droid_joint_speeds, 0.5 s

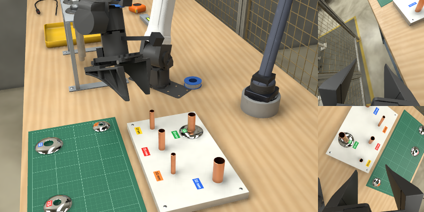R joints 7 -21 129 56 72 93, 286 -180 118, 22 33 -92, 96 7 26, 75. L joints -46 -14 139 43 47 70, 314 352 102, 61 -36 -71, -78 -45 -44, 75. Camera 823 328 552, -65 -54 -54, -63 78 -2

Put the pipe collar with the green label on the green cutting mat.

[0.70, 0.22, -0.18, 0.17, 0.32, -0.01, 0.00, 0.00, 0.00, 0.00, 0.00, 0.00, 0.00, 0.00]
